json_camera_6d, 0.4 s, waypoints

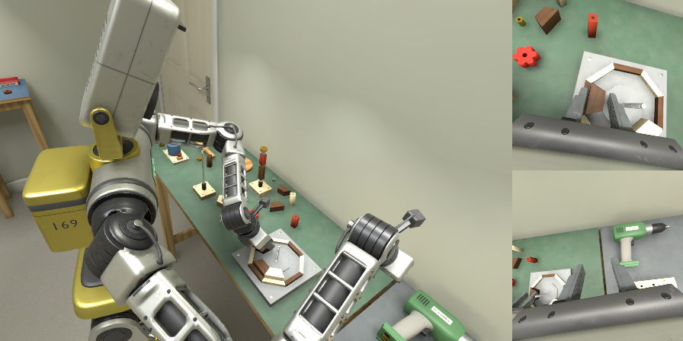R 270 194 640, 41 42 81, 66 47 -58, 46. L 32 221 932, 41 49 77, 58 52 -63, 36. Base. Camera 780, 7 -81 -59
{"right": {"position": [0.270, 0.194, 0.640], "rotation": [0.628, -0.773, 0.083, 0.661, 0.475, -0.582], "gripper": 0.046}, "left": {"position": [0.032, 0.221, 0.932], "rotation": [0.708, -0.703, 0.070, 0.576, 0.516, -0.634], "gripper": 0.036}, "base": [0.000, 0.000, 0.000]}

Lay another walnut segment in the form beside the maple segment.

{"right": {"position": [0.270, 0.194, 0.640], "rotation": [0.628, -0.774, 0.083, 0.661, 0.474, -0.582], "gripper": 0.046}, "left": {"position": [0.038, 0.175, 0.949], "rotation": [0.591, -0.774, 0.226, 0.753, 0.429, -0.499], "gripper": 0.042}, "base": [0.000, 0.000, 0.000]}
